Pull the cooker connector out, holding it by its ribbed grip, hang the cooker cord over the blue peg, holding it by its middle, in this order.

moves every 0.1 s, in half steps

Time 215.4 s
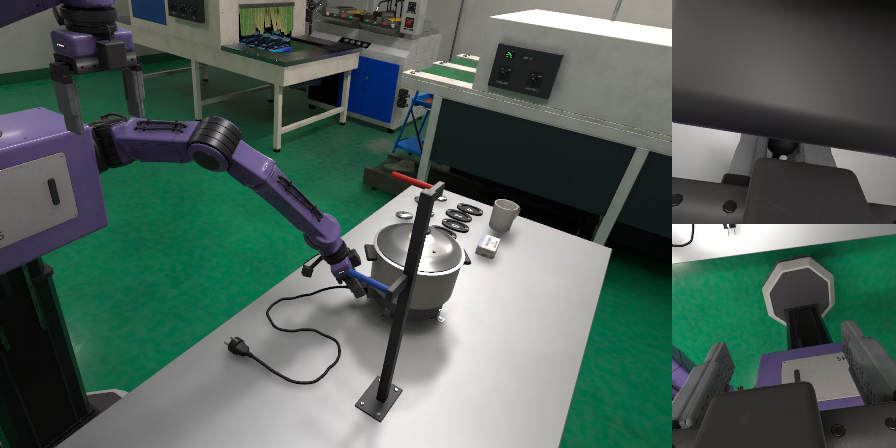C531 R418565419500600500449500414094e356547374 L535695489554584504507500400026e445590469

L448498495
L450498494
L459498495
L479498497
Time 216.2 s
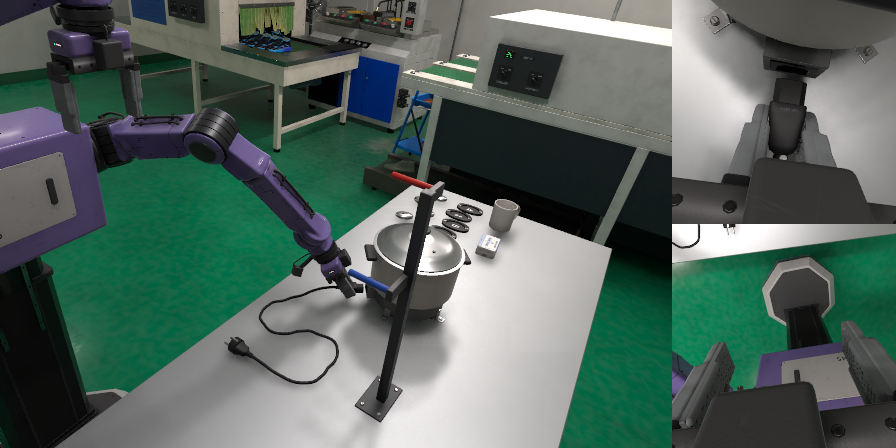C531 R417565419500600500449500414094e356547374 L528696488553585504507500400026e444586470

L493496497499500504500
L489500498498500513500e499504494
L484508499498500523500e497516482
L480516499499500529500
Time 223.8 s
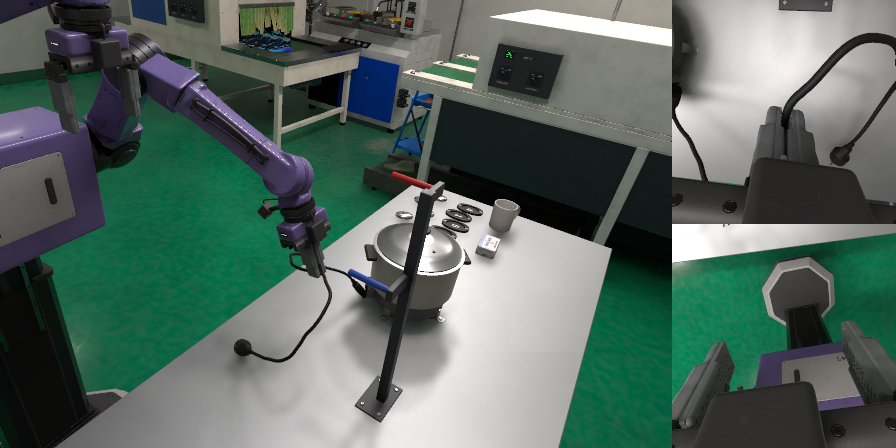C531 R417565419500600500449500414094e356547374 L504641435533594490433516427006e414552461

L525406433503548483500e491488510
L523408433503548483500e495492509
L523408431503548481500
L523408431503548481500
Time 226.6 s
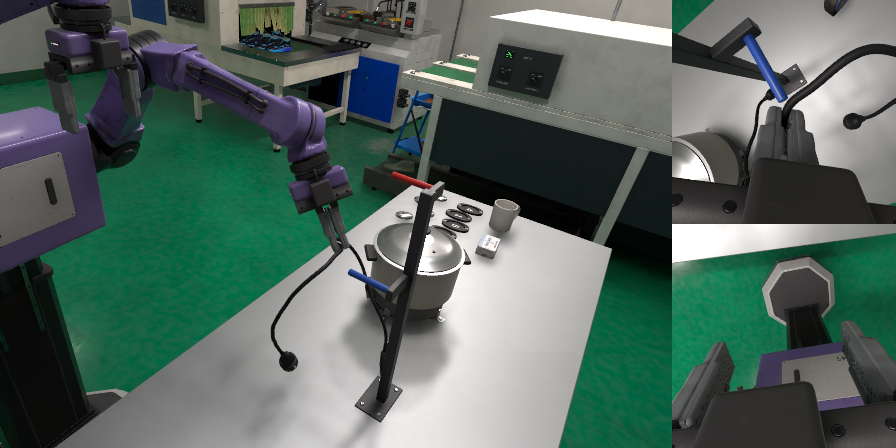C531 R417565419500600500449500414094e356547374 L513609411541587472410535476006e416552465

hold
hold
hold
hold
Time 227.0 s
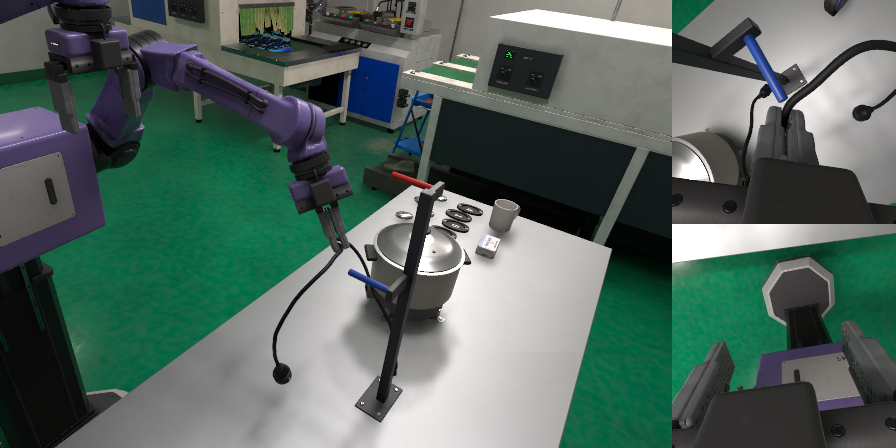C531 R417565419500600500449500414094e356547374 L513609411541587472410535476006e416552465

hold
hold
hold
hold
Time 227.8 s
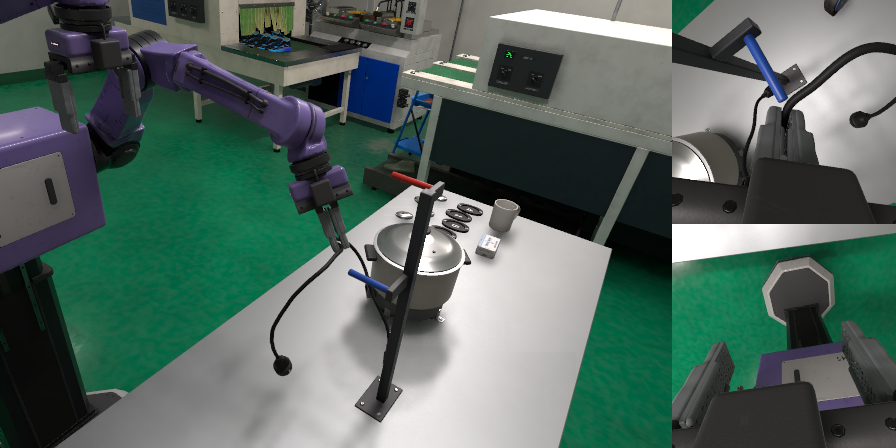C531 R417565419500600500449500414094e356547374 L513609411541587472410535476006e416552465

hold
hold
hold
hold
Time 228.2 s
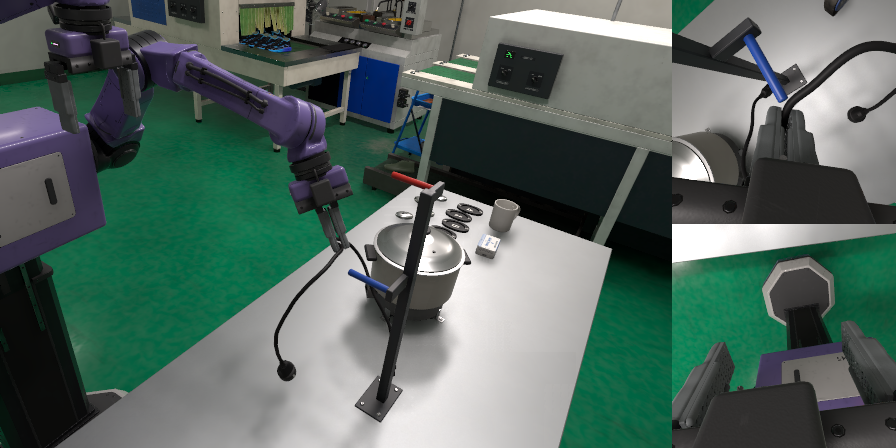C531 R417565419500600500449500414094e356547374 L513609411541587472410535476006e416552465

hold
hold
hold
hold
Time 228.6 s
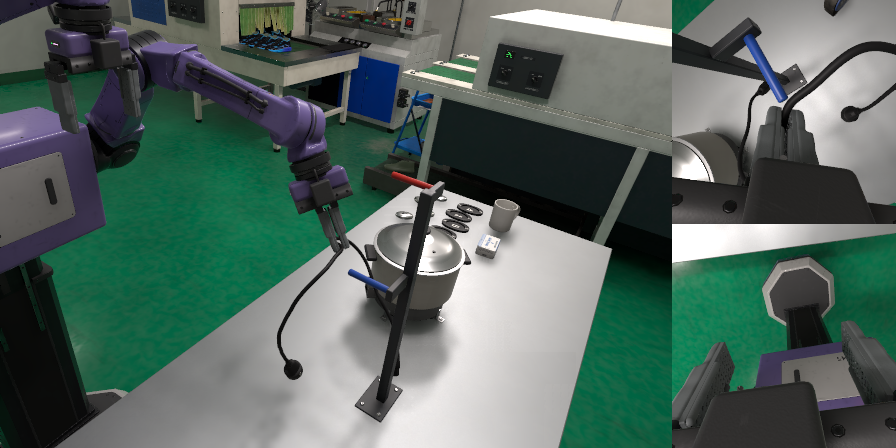C531 R417565419500600500449500414094e356547374 L513609411541587472410535476006e416552465

hold
hold
hold
hold
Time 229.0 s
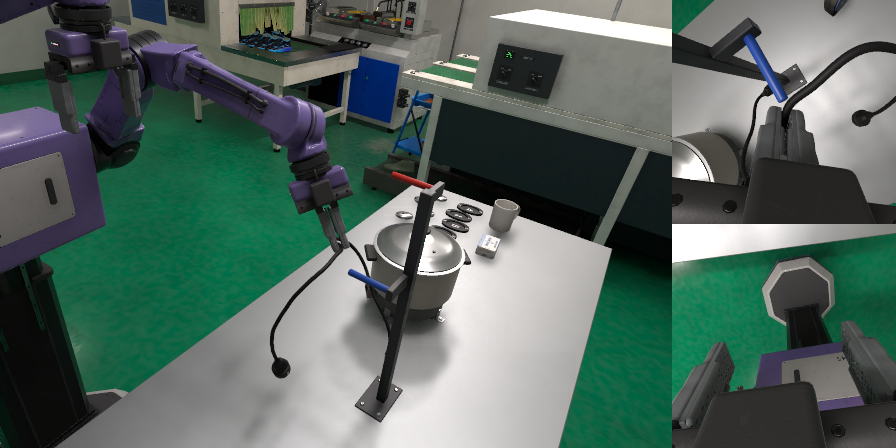C531 R417565419500600500449500414094e356547374 L513609411541587472410535476006e416552465

hold
hold
hold
hold
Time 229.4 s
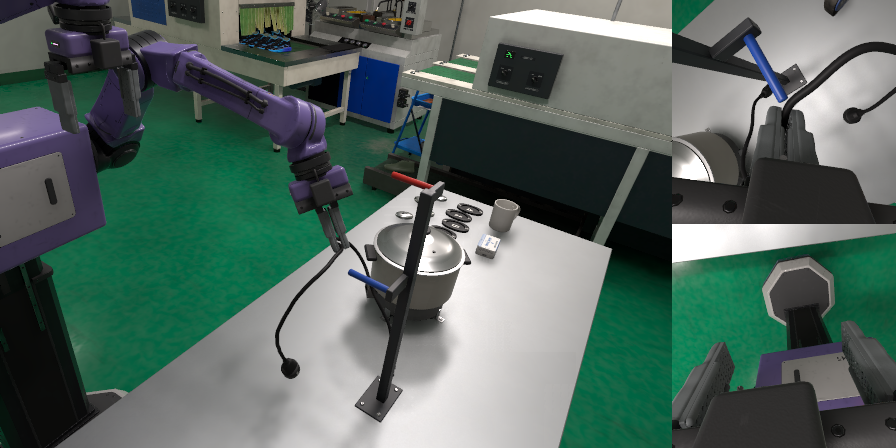C531 R417565419500600500449500414094e356547374 L513609411541587472410535476006e416552465

hold
hold
hold
hold
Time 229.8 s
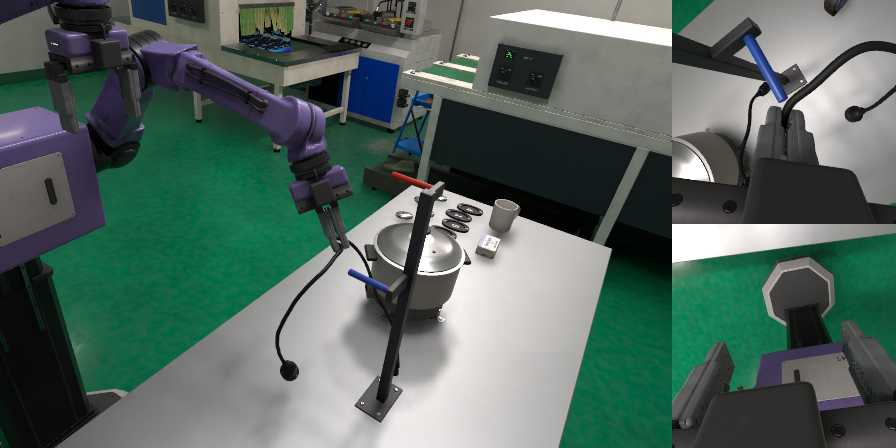C531 R417565419500600500449500414094e356547374 L513609411541587472410535476006e416552465

hold
hold
hold
hold
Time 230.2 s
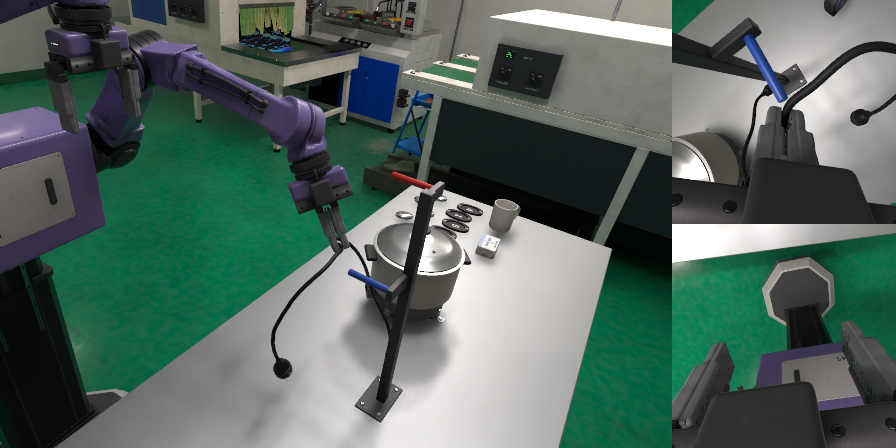C531 R417565419500600500449500414094e356547374 L513609411541587472410535476006e416552465

hold
hold
hold
hold
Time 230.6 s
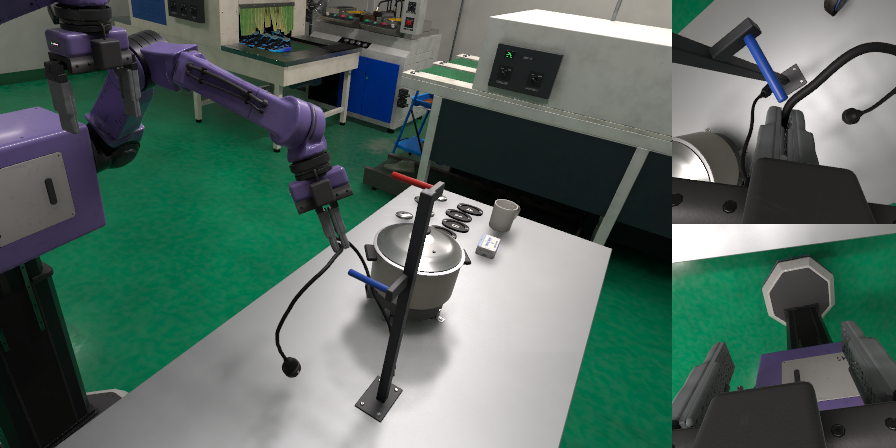C531 R417565419500600500449500414094e356547374 L513609411541587472410535476006e416552465

hold
hold
hold
hold
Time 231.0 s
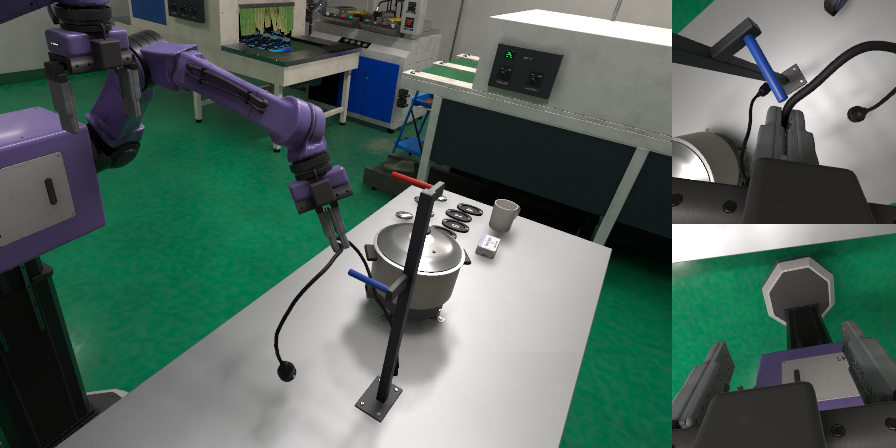C531 R417565419500600500449500414094e356547374 L513609411541587472410535476006e416552465

hold
hold
hold
hold
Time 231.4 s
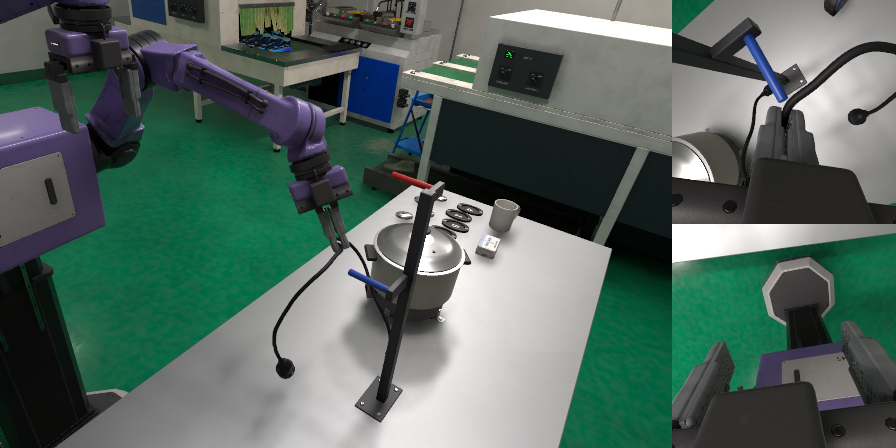C531 R417565419500600500449500414094e356547374 L513609411541587472410535476006e416552465

hold
hold
hold
hold
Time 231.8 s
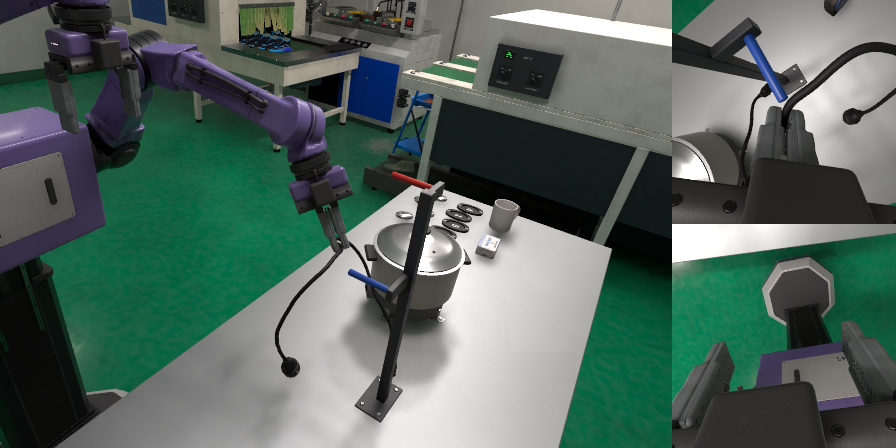C531 R417565419500600500449500414094e356547374 L513609411541587472410535476006e416552465

hold
hold
hold
hold
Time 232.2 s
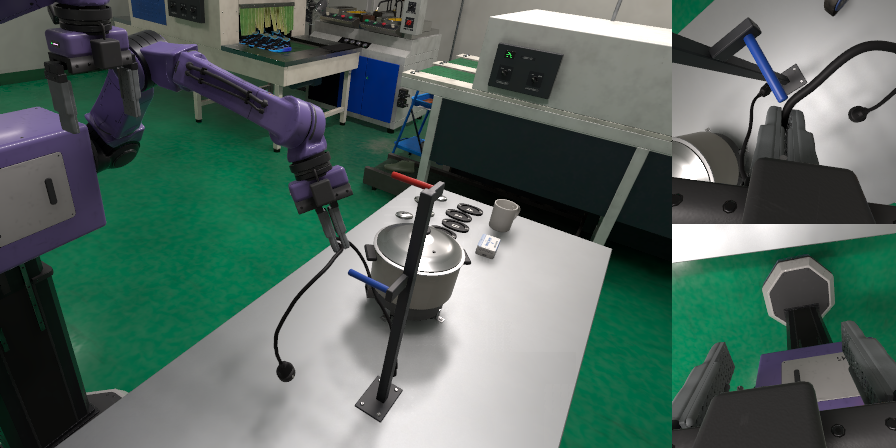C531 R417565419500600500449500414094e356547374 L513609411541587472410535476006e416552465

hold
hold
hold
hold
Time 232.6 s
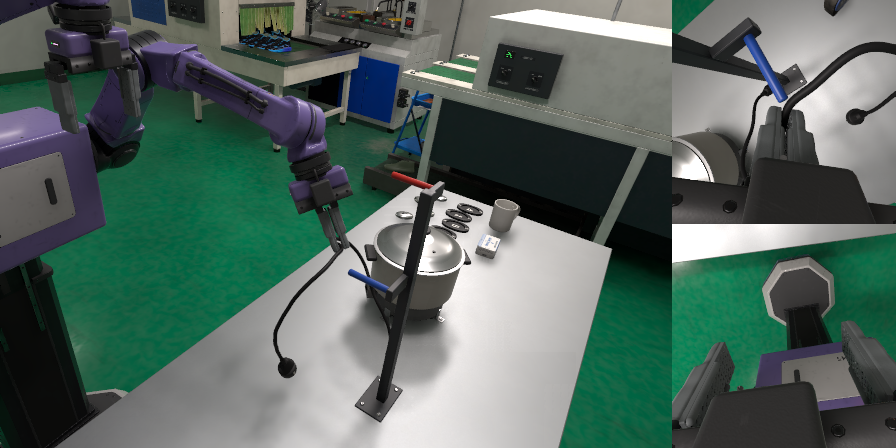C531 R417565419500600500449500414094e356547374 L513609411541587472410535476006e416552465

hold
hold
hold
hold
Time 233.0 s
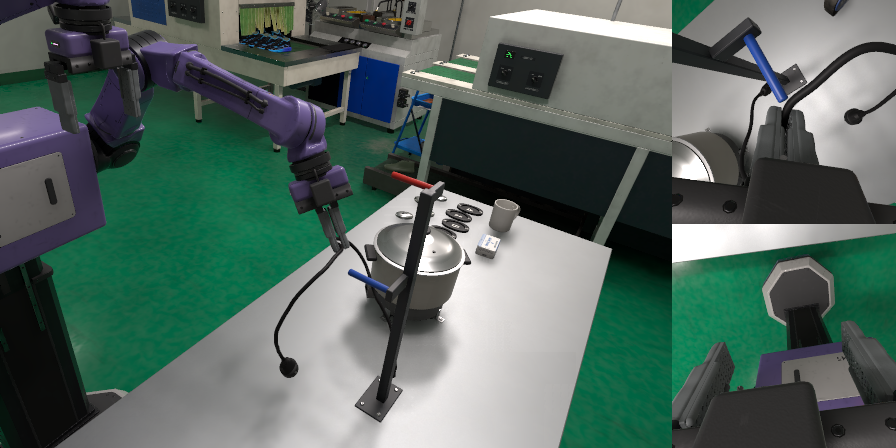C531 R417565419500600500449500414094e356547374 L513609411541587472410535476006e416552465

hold
hold
hold
hold
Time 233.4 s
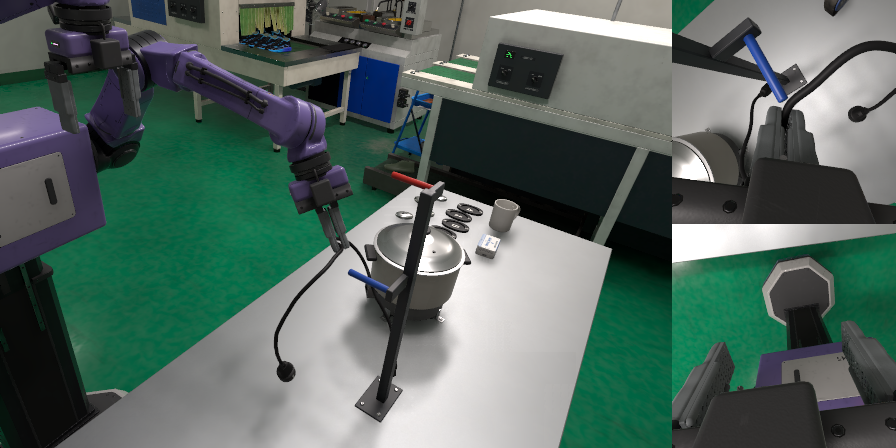C531 R417565419500600500449500414094e356547374 L513609411541587472410535476006e416552465

hold
hold
hold
hold
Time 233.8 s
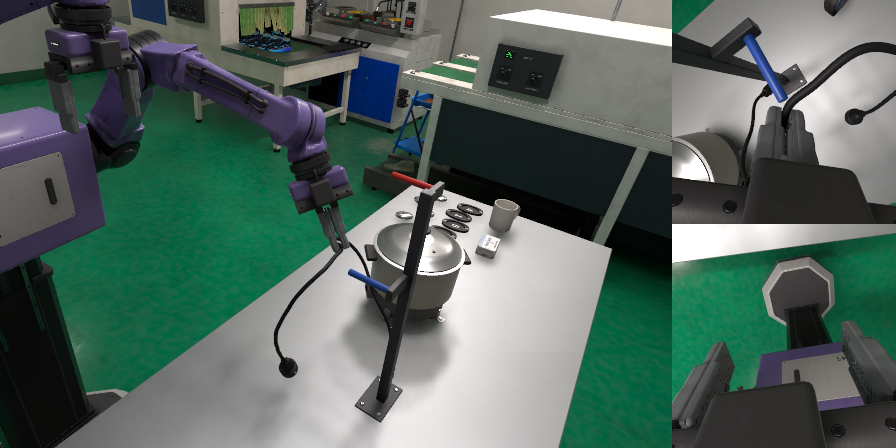C531 R417565419500600500449500414094e356547374 L513609411541587472410535476006e416552465

hold
hold
hold
hold
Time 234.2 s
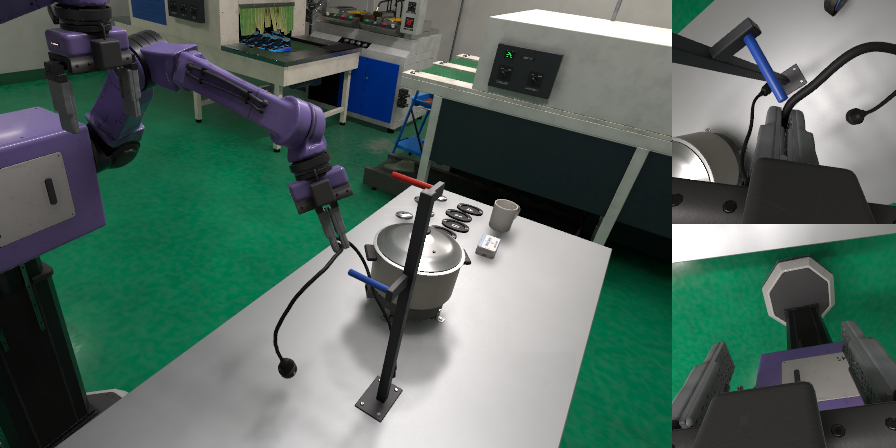C531 R417565419500600500449500414094e356547374 L513609411541587472410535476006e416552465

hold
hold
L514502489
L533504478
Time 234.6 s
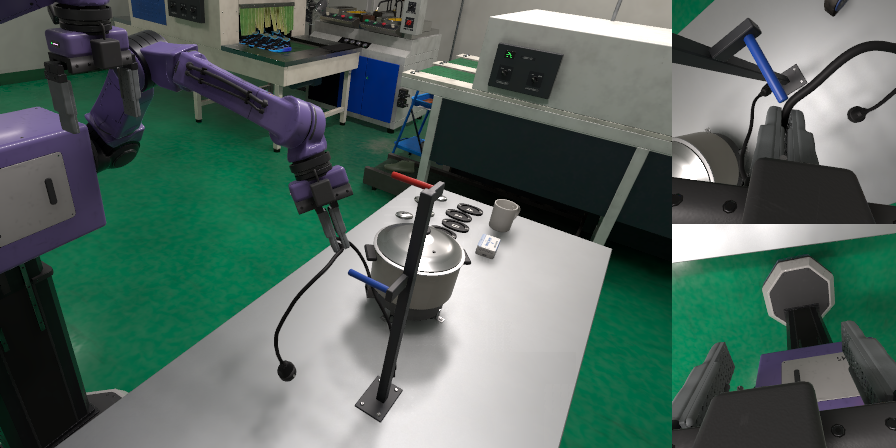C531 R416565419500600500449500414094e356547374 L513609411541587472410535476006e416552465

L553508465
L566512456
L564518459
L555522464
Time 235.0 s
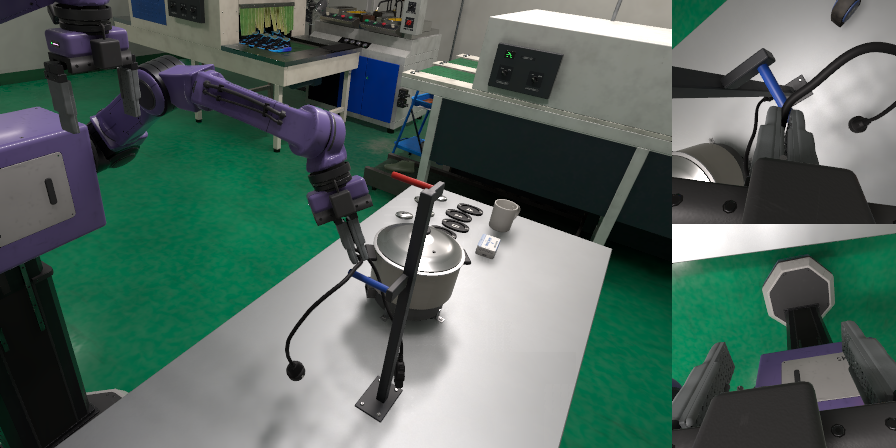C531 R417565419500600500449500414094e356547374 L522611405541587473409535476006e426563462

L538526475
L524526484
L512518490
L505510495
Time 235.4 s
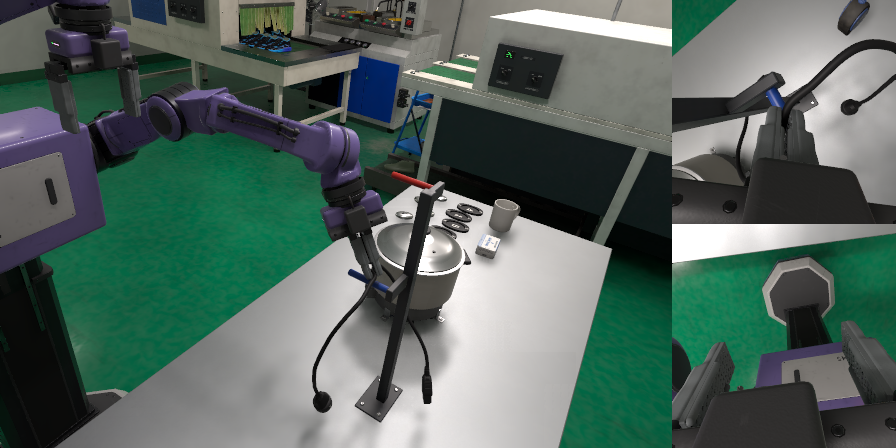C531 R417565419500600500449500414094e356547374 L527615402541587472410535476006e432572460

hold
hold
hold
hold
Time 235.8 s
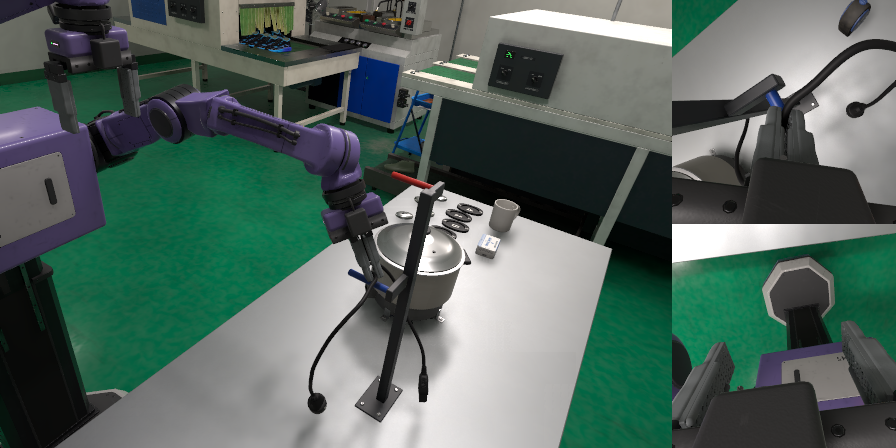C531 R416565419500600500449500414094e356547374 L527616401541587472410535476006e432573460

hold
hold
L500500500500502500514
hold
